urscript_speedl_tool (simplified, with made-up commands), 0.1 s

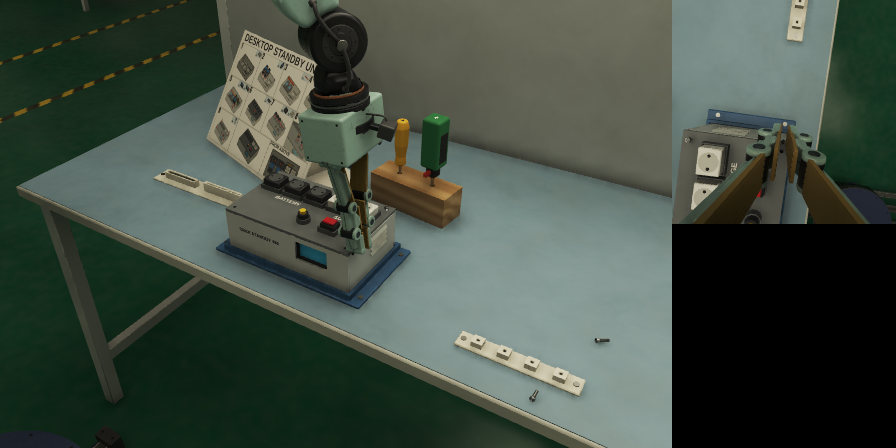R 23 624 873, 11 99 -7, -55 0 -83, 8. Base. Camera 759, -1 56 83, 100 2 0

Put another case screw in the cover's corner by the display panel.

speedl(in_tool([0.007, -0.003, -0.017, 0.00, 0.00, 0.00]), a=5)
rq_move(245)
set_base([0.000, 0.000, 0.00])
